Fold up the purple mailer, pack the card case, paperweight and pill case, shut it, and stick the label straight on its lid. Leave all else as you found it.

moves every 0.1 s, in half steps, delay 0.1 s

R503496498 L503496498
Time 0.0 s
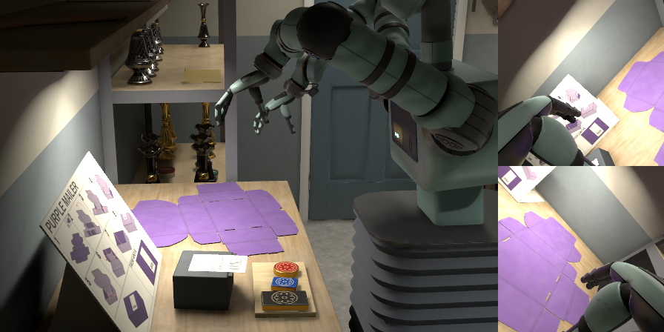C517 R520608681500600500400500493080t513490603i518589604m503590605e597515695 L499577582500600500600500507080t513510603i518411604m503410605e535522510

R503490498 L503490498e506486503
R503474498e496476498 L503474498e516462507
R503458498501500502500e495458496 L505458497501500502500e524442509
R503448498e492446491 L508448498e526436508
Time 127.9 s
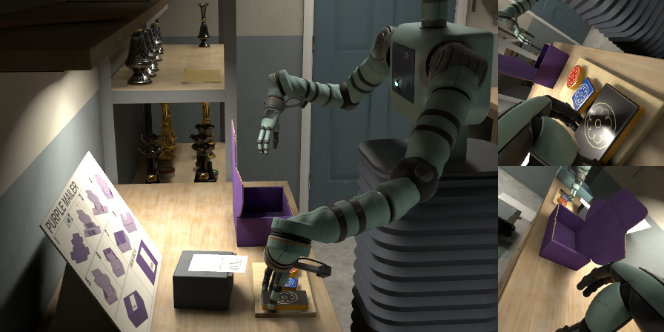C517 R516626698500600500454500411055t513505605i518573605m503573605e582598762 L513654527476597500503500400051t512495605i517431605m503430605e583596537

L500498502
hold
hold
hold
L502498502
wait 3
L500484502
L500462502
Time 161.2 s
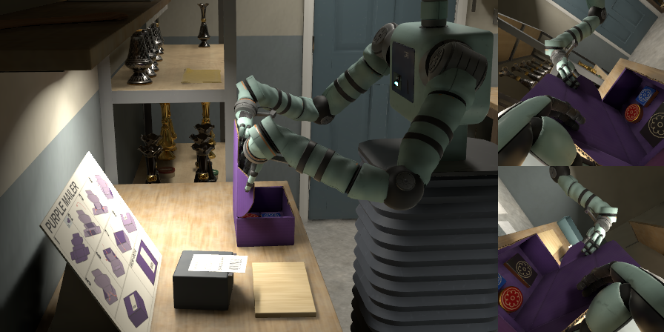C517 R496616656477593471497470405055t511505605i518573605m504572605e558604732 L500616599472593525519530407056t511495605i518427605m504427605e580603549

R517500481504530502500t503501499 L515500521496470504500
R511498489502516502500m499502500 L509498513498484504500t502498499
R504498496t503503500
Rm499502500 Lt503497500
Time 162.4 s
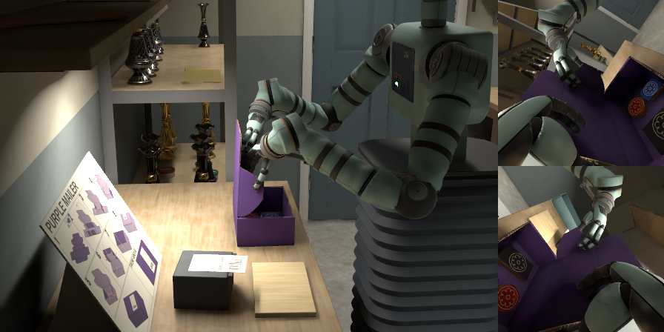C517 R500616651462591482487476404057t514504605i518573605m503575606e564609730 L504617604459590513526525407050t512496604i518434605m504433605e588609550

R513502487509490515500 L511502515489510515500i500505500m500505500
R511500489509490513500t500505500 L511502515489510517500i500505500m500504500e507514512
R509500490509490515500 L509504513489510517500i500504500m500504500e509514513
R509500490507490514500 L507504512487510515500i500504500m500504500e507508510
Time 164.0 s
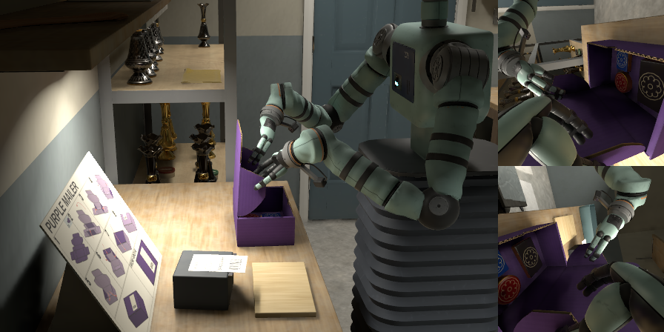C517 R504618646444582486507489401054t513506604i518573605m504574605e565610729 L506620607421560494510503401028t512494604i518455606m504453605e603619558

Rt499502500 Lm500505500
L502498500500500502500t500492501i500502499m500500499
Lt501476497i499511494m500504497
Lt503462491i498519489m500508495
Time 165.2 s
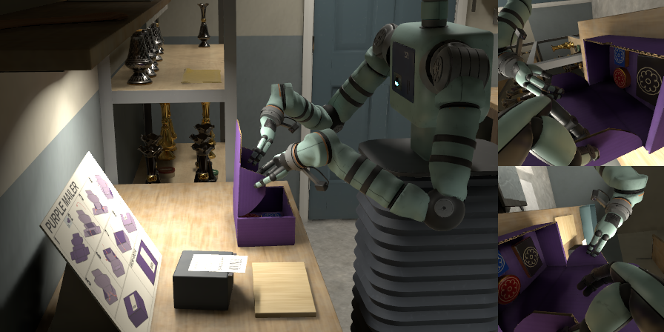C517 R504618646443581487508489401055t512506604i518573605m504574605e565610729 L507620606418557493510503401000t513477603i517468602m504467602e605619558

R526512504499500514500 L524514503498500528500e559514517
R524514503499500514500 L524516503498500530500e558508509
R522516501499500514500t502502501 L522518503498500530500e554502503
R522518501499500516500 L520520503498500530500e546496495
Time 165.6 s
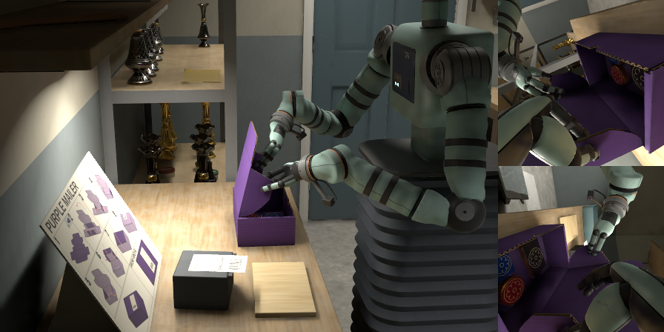C517 R509622647434574486509489401055t512506604i518573605m504574605e574615731 L512624607407536492510503401000t513477603i517468602m504467602e619622561

R520520501499500516500 L520522503498500530500e537492482
R520520501499500514500 L518524503498500530500e524486469
R518520501499500514500t501502500 L516524503498500530500e508480458
R518516503497500514500 L514524501496500528500
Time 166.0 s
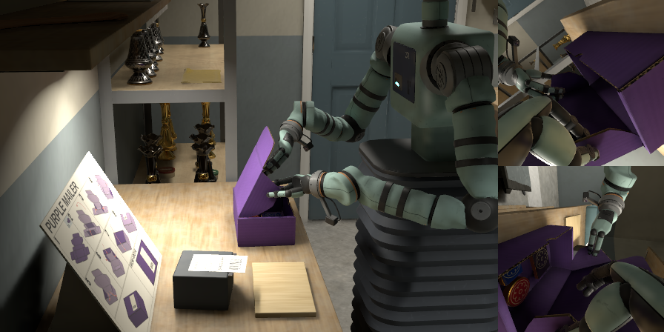C517 R513626647427567486510489401055t513505605i518573605m504574605e581618731 L515627607402517491509504401000t513477603i517468602m504467602e625620558

R533486526490500499500 L510516501497502518500
R545450553483502483500t501502499e529486554 L504506500500502506500
R527448582478508467500t500501499e516470571
R500462600477516455500t499499499e501456582
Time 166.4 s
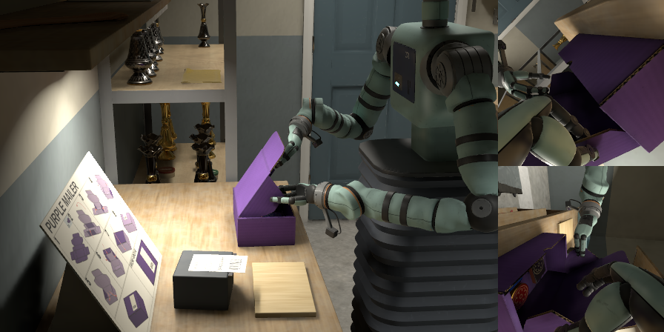C517 R520620657433572480505478403053t514507604i518573605m504574605e589616742 L516630607401507492509503400000t512477603i517468602m504467602e624616551

R479462587479526449500t499498500e477458559 L500500504
R465452556485536445500e448466525
R459442522493544448500
R454436493501550450500
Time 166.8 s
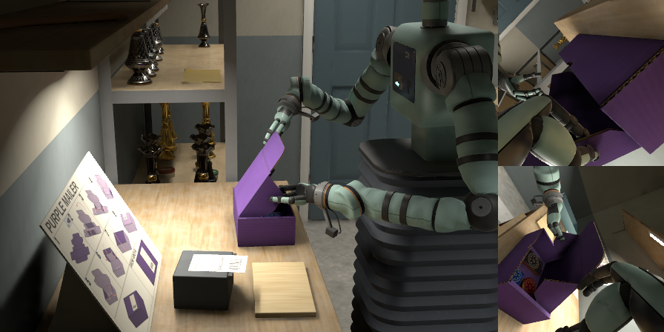C517 R514611670461591484470472409055t513505604i518573605m504573605e579608749 L516630607401507492509503400000t512477603i517468602m504467602e624616551

R456438471503552454500
R459442456502554458500
R470458430500556466500e397456418
R484474403499554478500e418472393
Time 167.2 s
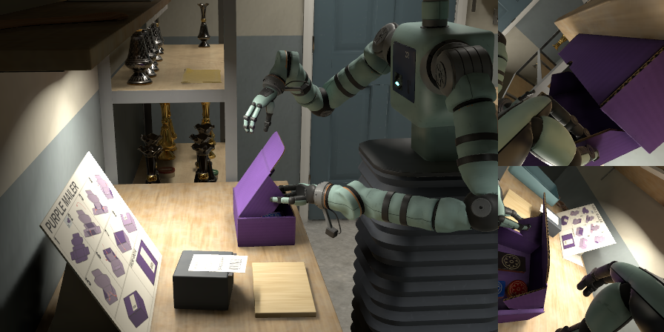C517 R506601660489599497430490429055t513505604i518573605m504573605e554597736 L516630607401507492509503400000t512477603i517468601m504467602e624616551

R490486389501552486500e435478380
R495490385501552488500e451478371
R497492386501550490500
R498494390501546490500e469454382 Lt506465483i497518487m501508495
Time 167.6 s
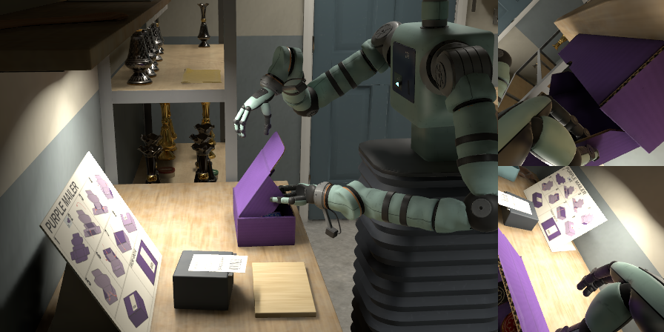C517 R505598636499600501408499462055t513505604i518573605m504573605e542592707 L516630607401507492509503400000t512477603i517468601m504467602e624616551

R507502418500530494500e472450428
R519508451e482464473
R524512469e489476489
R523512475e490478491
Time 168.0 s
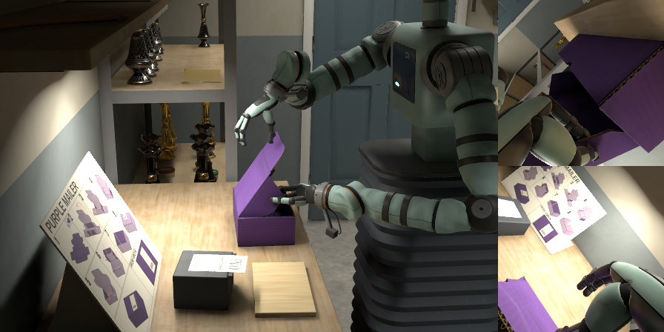C517 R508600622501600502403502474055t513505604i518573605m504573605e538583697 L516630607401507492508503400000t513477604i517468601m504467602e624617551

R523514483498500500500e490480499
R524514493e489482509
R524518501e497496512
R522520505
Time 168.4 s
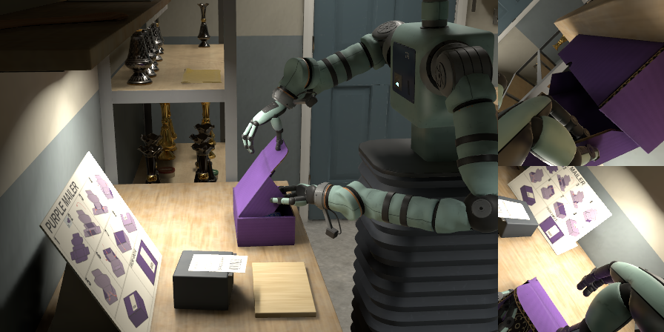C517 R513604619501600501403501474053t512507604i518573605m504573605e536579698 L516631607401507492508503400000t513477604i517468602m504467602e624616551

R520522505
R518528503t501497500 Lm501509494
R514530503
R510530503
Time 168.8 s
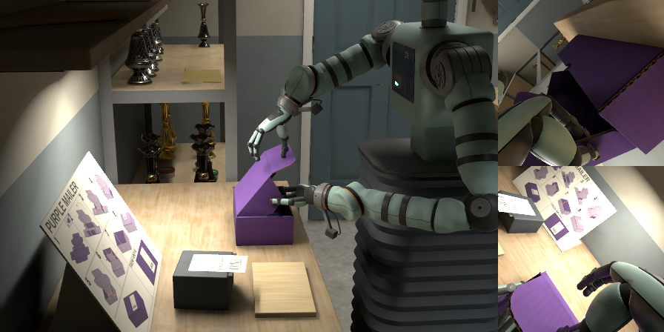C517 R515609620502600501403502474054t512506604i518573605m504573605e538583699 L516631607401507492508503400000t513477604i517468601m504467602e624616551

R506528502t502498500
R502526502t502498500
R498524502500500498500
R496524502500500496500
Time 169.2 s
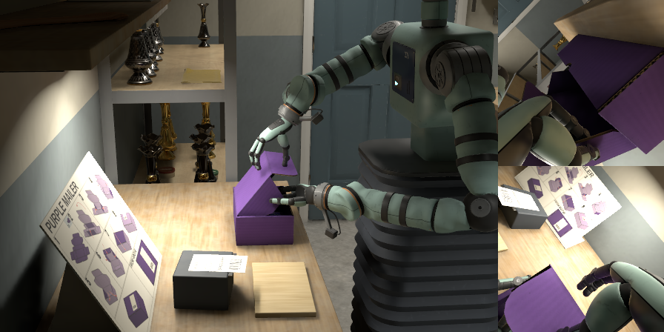C517 R515615620503600501403503474056t512505604i518573605m504573605e539585699 L516630607401507492508503400000t513477604i517468601m504467602e624616551

R496520502500500500500
R496516502498500504500
Rt502500501
R502504504
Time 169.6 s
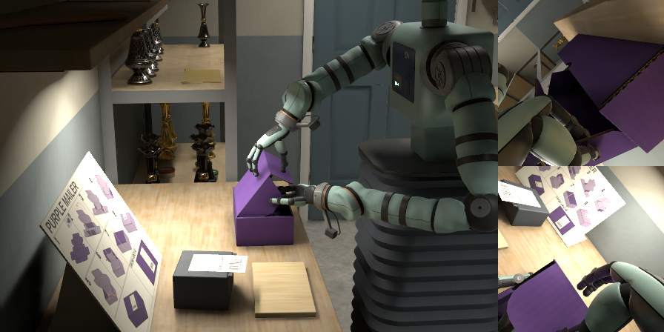C517 R514618620503600501403503474057t513503604i518573605m504573605e539586700 L516630607401507492508503400000t513477604i517468601m504467602e624616551

R502502504500500502500t501501501 Lm501509493
Rt501502500
Rt500503500
hold
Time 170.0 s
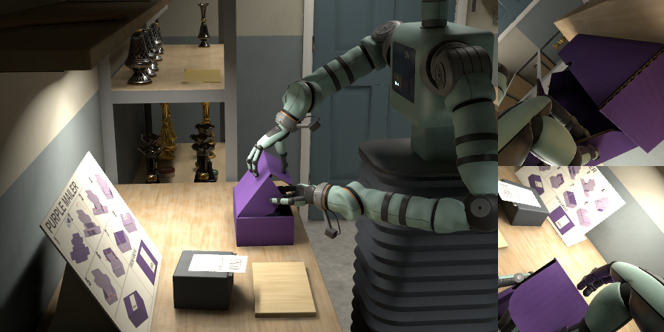C517 R514618620503600501403503474057t514503605i518573605m504573605e539586700 L516630607401507492508504400000t513477604i517468601m504467602e624616551

Rt500503500
Rt500503500 L502494506
Rt500504500
hold
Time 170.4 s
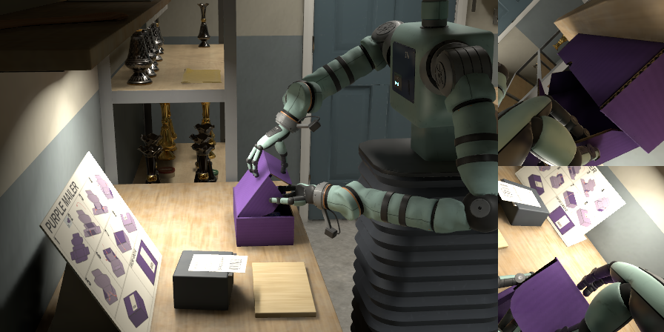C517 R514618620503600501403503474056t513505604i518573605m504573605e539586700 L516630607401507492508503400000t513477604i517468601m504467602e624617551

Rt500503500
hold
Lt503479493i498510493m501505496
Rt499503501 Lt500498500i500501500m500501500
Lt500501500i500499500m500499500
Lt500501500i500499501m500498500
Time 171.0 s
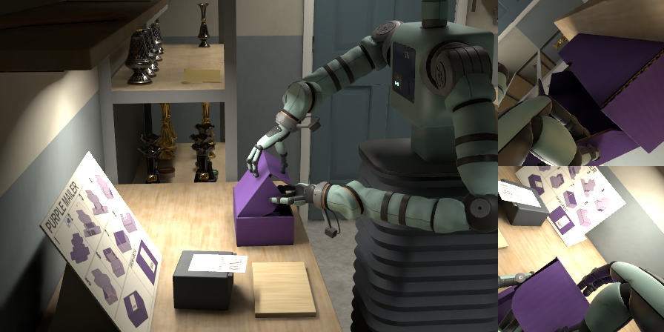C517 R514618620502600501403503474055t513506605i518573605m504573605e539586700 L516630607401507492508504400000t513479604i517467602m504467602e624617552

Lt500501499i500498501m500497500
Lt500500499i500496501m500497500
L502498502t499504499i500486502m500486502
Lt499509500i500479503m500480503
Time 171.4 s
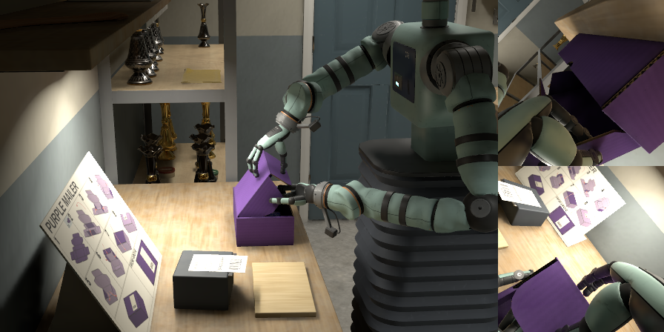C517 R514618620502600501403503474055t513506605i518573605m504573605e539586700 L516630607401507492508504400005t514482604i517466603m504464602e624617551

Lt499515500i501474502m500478503
Rt499502499 Lt499516501i501472501m500480502
Lt500516500i501475500m500481501
Lt500515499i500478500m500476500
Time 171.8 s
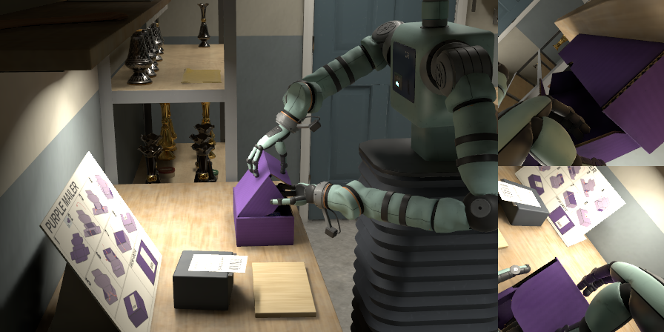C517 R514618620502600501403503474055t513505605i518573605m504573605e539586700 L516630607401507492508504400046t513497604i518436606m504439605e624617551

Lt500512499i500483500m500478500
Li500489500
Rt499503500 Lt500502500
Lt500498501
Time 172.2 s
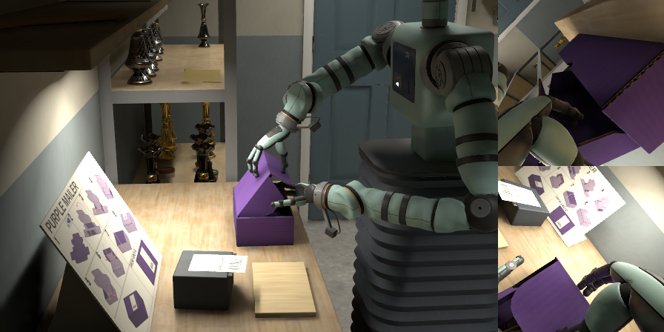C517 R514618620502600501403502474056t513505604i518573605m504573605e539586700 L516630607401507492508504400080t512511603i518415605m504415605e624617551

Lt500497501
Lt500497501
Rt499504501 L520498493500500498500
L562500474503500490500
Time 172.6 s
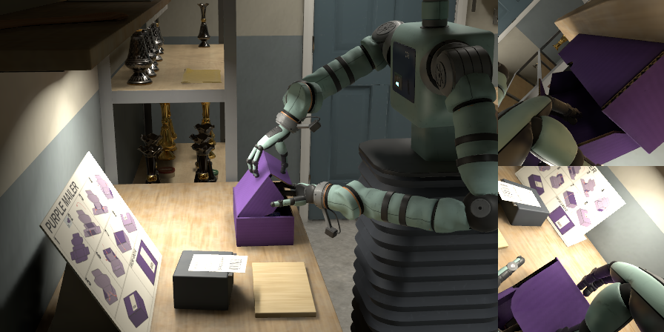C517 R514618620502600501403502474056t513505604i518573605m504573605e539586700 L516630607401507492508504400080t513508604i518415605m504414605e624617551

L579498445505498478500
L559496409508498466500
L516492405511498453500e512444435
L460486436510500436500e455488475
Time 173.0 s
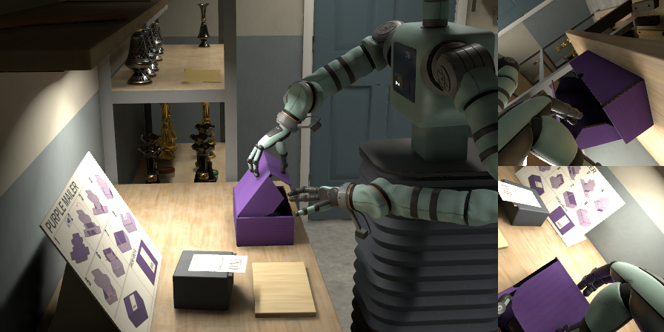C517 R515618620502600501403502474054t513506605i518573605m504573605e539586700 L530631592404528492510507401080t513507604i518415605m504414605e636607541

Rt500502500 L420482465506500426500e387502481
L397480484505498420500e326476468
L388480494505498418500e295446472
L386478499505498416500e292426498
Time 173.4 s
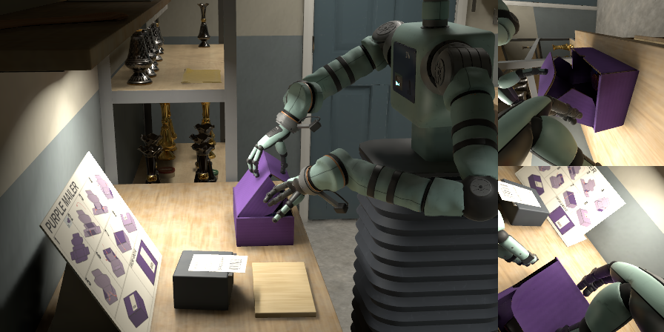C517 R514618620502600501403503474055t513505605i518573605m504573605e539586700 L510630585440580496514506401080t512507604i518415605m504414605e603600533

L393482518503500422500e306428537
Rt500503499 L412492559502502438500
L433506592503504450500
L450520609502504460500
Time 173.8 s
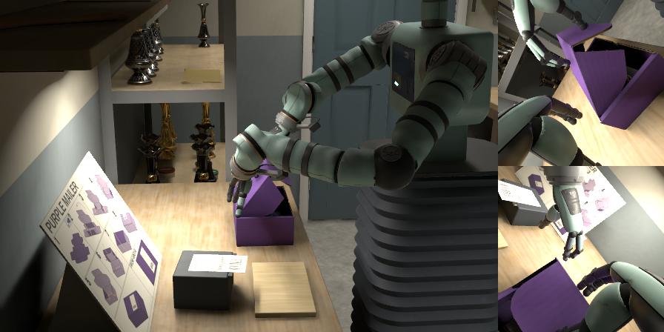C517 R514618620502600501403503474056t513505604i518573605m504573605e539586700 L491630595486599500515502401080t512507604i518415605m504414605e565588546

Rt499504500 L466540608500502472500
L486568595499502482500
L508574571501502490500
L524542537
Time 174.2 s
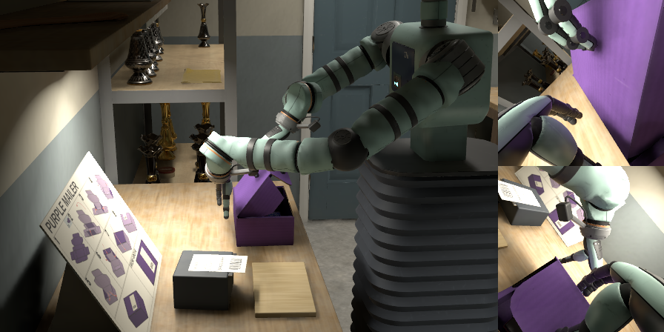C517 R514618620502600501403502474056t513505604i518573605m504573605e540586700 L487643615504600500513500401080t512507604i518415605m504414605e553589568

R500502500500500502500 L527512512
R498510500500500504500 L518498503
R496518502500500506500t499504501
R494524504
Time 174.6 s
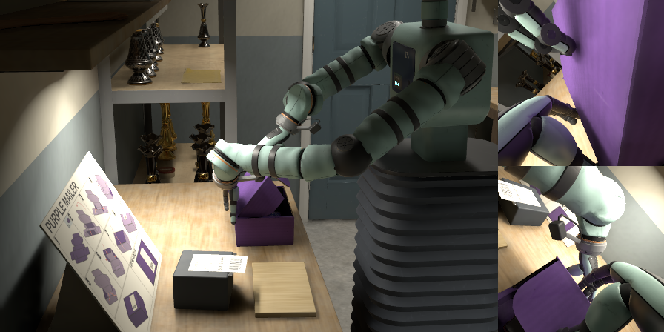C517 R514620620500600501403500475055t512505604i518573605m504573605e540587700 L491645617503600500513500401080t512507604i518415605m504414605e556591566

R494528504 L500498502t501500500
R498526504498500506500
R502526504495500512500
R510526503495500520500t499505500i500499500
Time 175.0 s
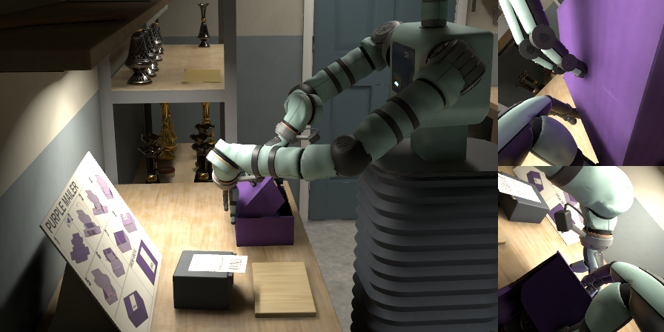C517 R513625620497600500403497475056t513505605i518574605m504573605e541589700 L490645617503600501513500401079t513507604i518415605m504414605e556591566

R514526503495500526500t500504500i500497500m500499500
R516524503494500528500t500507500i500494500m500497500
R516524503492500528500t501507500
R514522503493500526500e509514511
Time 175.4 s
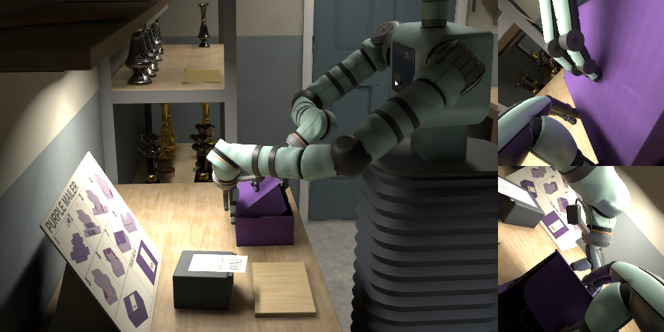C517 R515630620478598495406478475055t512505605i518574605m504573605e544594703 L490645617503600501513500401079t513507604i518415605m504414605e556591566

R516520505495500526500
R518518505494500526500
R516514503495498522500t501503500i500496501m500498500
R510508503497498512500t500501500i500497501m500499500
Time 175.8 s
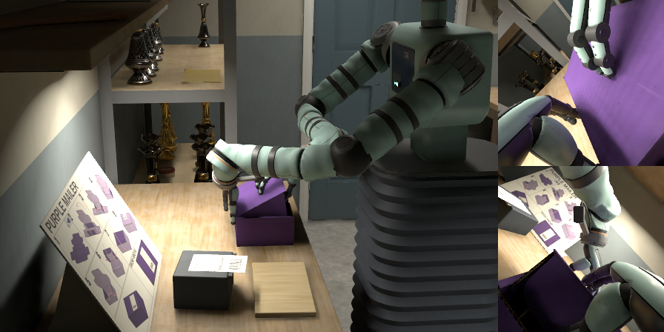C517 R518634620459591489412458477054t513507605i518574605m504573605e547598705 L490645617503600501513500401079t513507604i518415605m504414605e556592566

Ri500497500
Ri500496500
Rt500505500i500494500m500497500
Rt500506500
hold
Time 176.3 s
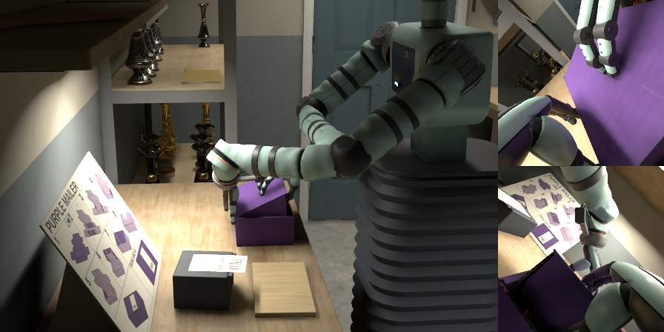C517 R518635620458590489413456477056t513505604i518574605m504574605e548599705 L490645617503600501513500401079t513507604i518415605m504414605e556591566

Ri500494500 L502498500
Rt500505500i500495500
Rt500504500i500496500
Rt500503500m500498499
Rt500502500i500497500
Rt500501500m500499500 Lt500498500m500501500
R506496500503506490500t500501500i500499500 Lt500492500i500505500m500507500
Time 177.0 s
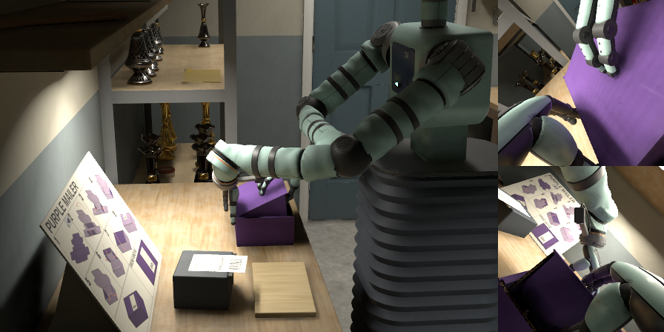C517 R518635620458590489413456477056t513505604i518574605m504573605e548599705 L490645617503600501513500401079t513507604i518415605m504414605e556592566

R508494500505514476500t500501500i500501500m500500501 Lt500488500i500510500m500512500
R508494500506512466500t500501500m500501500e507506482 Lt500489500i500510500m500512500
R508494500506504462500t500499500i500501500e497496488 Lt500489500i500509499m500512500
R508498502506500462500t500499500i500501500m499500500e497496490 Lt500488500i500510500m500512500
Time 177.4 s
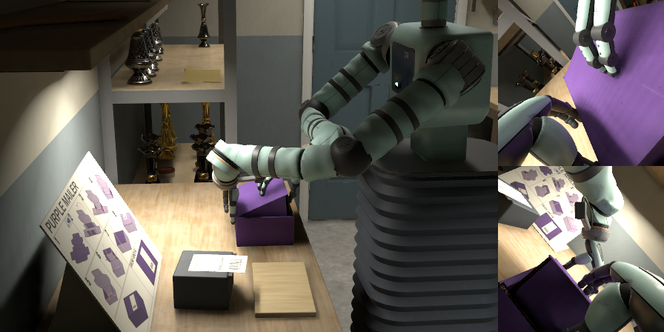C517 R519634620475597495405474482061t513503604i518577605m504578606e549600702 L490645616503600501513500401057t513495605i518425606m504426605e556592566

R510504503506500466500t500495500i500503500m500501500e499498490 L500494500t500487500i500510500m500512500
R510508503506500474500t500492500i500507500m500505500 L491460487500496502500t500489500i500512500m500510500
R510512503503500482500i500508500m500505500 L482418471500494506500t500497500i500505500m500505500
R510516503501502490500i500504500 L497412446502480506500t500497500i500506500m500503500
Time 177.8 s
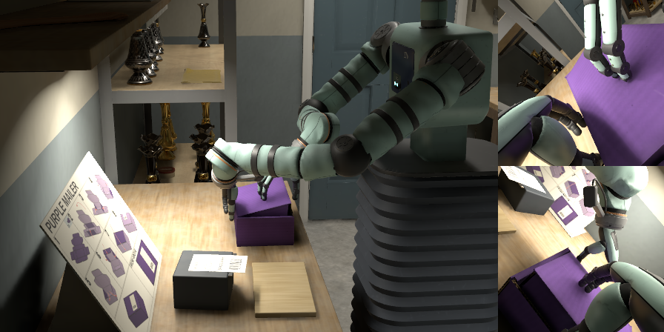C517 R522636621497600500402497481072t513498604i518583605m504583605e549600700 L488639614502600501515500401031t513482605i518437606m504439605e555588562

R506520502i500499500 L521428421506462506500t500494499i500505499m500503499
R504518502 L540448406510452507500t500499500i500502500m500501500
R502514502 L554462401512446505500t500499500i500501500
R500508502 L567474412514436509500
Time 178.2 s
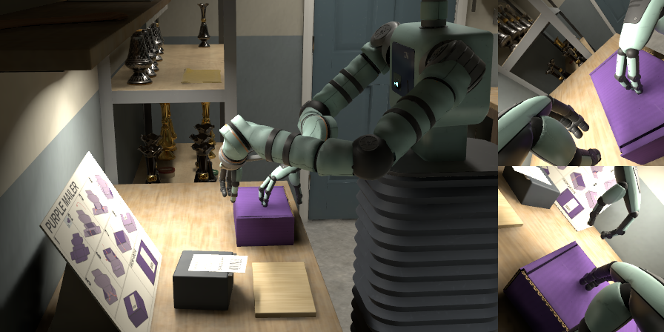C517 R523639621500600500402500481077t513495604i518584605m504586605e550601700 L492626599496600504538505408024t513479604i518442605m504442605e566587544

Rm500499501 L580484431515430513500
R500494504m500499501 L589492449517430517500e647524444
R500478506500498498500m500498501 L594498463517430521500e655550481
R494460530500486498500 L596500471515430523500e663574519
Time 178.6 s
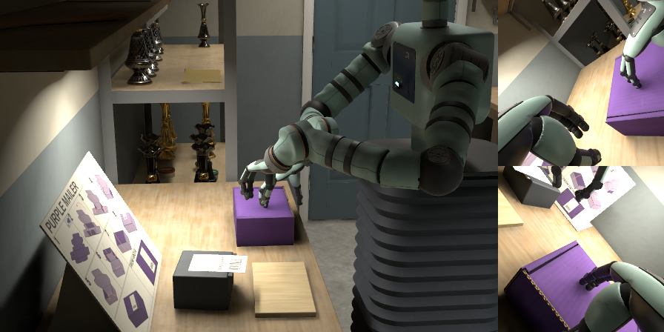C517 R523639621499600500402499481077t513495604i518584605m503585605e550601701 L511622582480598510580522445026t513480605i518441606m504441605e604592527

R486450561500468500500 L594498473515432525500e663590559
R481458585502458502500 L565496480509452517500e613564557
R477472593502456504500 L526498494502478506500e546526529
R471482592502456504500 L504500500e510506509
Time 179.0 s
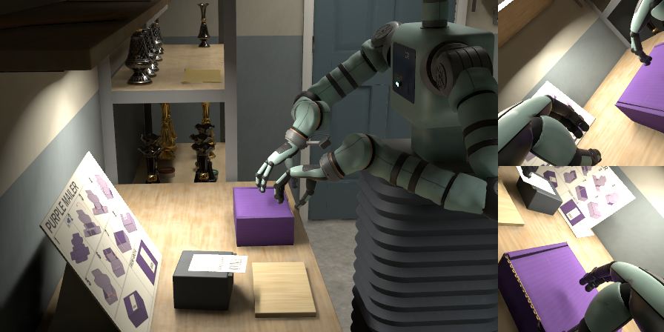C517 R520631632499600501408499462076t513495604i518584605m503584605e545595716 L526622578464593507591537481026t513480605i518441606m504441605e626604535

R471488592502454504500
R473488593502454504500 L502500498500500500500
R474486595502454506500
R476488595502454506500 L504496502
